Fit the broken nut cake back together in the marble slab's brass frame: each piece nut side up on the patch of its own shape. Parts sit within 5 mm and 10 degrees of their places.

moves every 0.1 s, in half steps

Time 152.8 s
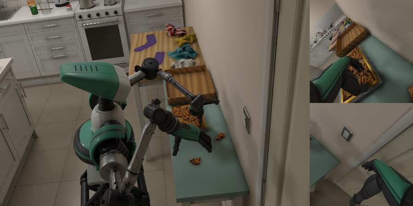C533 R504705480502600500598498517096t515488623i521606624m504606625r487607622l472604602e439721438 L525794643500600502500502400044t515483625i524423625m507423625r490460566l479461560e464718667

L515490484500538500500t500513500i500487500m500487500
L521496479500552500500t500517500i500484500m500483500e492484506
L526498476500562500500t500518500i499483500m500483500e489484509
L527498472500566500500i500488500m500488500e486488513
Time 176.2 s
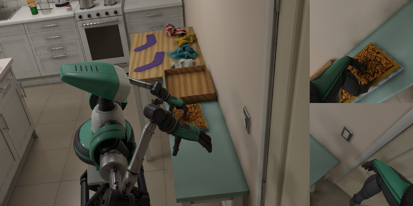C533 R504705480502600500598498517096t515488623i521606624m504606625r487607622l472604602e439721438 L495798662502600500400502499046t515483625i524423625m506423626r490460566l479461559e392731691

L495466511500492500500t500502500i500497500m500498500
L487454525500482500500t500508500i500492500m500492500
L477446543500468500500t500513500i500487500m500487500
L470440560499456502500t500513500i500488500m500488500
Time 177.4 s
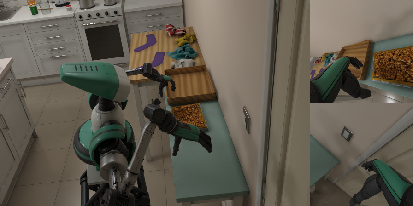C533 R504705480502600500598498517096t515488623i521606624m504606625r487607622l472604602e439721438 L482771689501600501423502436075t515498625i524408625m506408626r490460566l479461559e378736685

hold
hold
hold
hold
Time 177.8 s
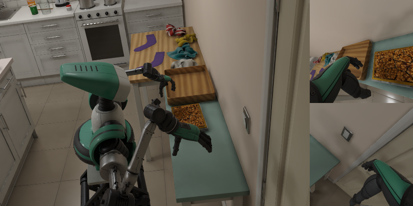C533 R504705480502600500598498517096t515488623i521606624m504606625r487607622l472604602e439721438 L482771689501600501423502436075t515498625i524408625m506408626r490460566l479461559e378736685

hold
hold
hold
hold
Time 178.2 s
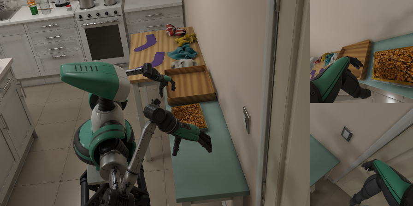C533 R504705480502600500598498517096t515488623i521606624m504606625r487607622l472604602e439721438 L482771689501600501423502436075t515498625i524408625m506408626r490460566l479461559e378736685

done
